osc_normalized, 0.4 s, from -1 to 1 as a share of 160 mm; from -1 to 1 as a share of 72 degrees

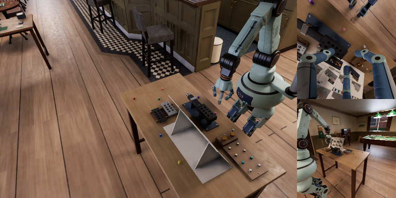R 390 106 205, 0 -1 -100, -18 98 -1, 55, tips 0 -42 147, 28 16 147, -28 16 147. Base. Camera 1058 739 1003, -24 -70 -67, -92 39 -8

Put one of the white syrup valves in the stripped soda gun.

[0.011, 0.535, -0.250, 0.000, -0.003, 0.051, 0.63, 0.000, 0.095, 0.001, -0.041, -0.022, 0.000, 0.041, -0.022, 0.000, 0.000, 0.000, 0.000]
